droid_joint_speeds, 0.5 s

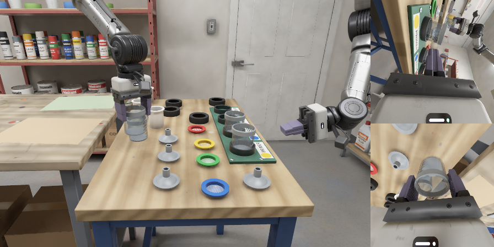R joints -10 61 -47 106 34 -55 8, 210 -381 979, 0 0 -100, 63 -78 0, 66. L joints -2 22 -47 66 122 -52 -40, 237 54 932, 0 -97 -25, 0 -25 97, 0. Torso joints 708. Base. Camera 870 -251 1210, -93 2 -37, 2 100 0

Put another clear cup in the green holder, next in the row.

[-0.15, -0.09, -0.09, 0.49, -0.41, -0.38, 0.42, 0.35, 0.00, 0.00, 0.00, 0.00, 0.00, 0.00, 0.00, 1.00, 0.000, 0.000, 0.000, 0.000]
